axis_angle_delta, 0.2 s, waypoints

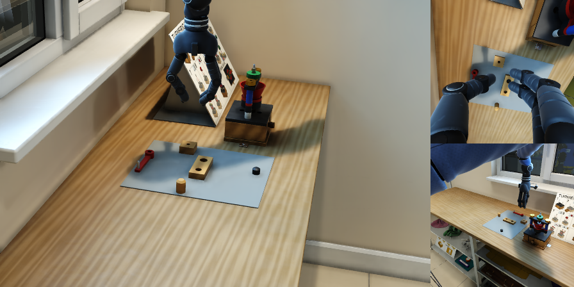R 860 -81 168, -2 -1 -100, -95 -31 2, 26, tips 0 -25 176, 15 24 178, -15 24 178. Base. Camera 261 1483 814, 29 -86 -42, -94 -35 6

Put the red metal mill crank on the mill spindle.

position: 6.5 5.6 -5.0; rotation: 0.36 -0.89 0.28 0.7; gripper: 2.8; thumb: 0.0 -0.1 0.1; index: 0.0 0.0 0.1; middle: 0.0 0.0 0.1
base: 0.0 0.0 0.0
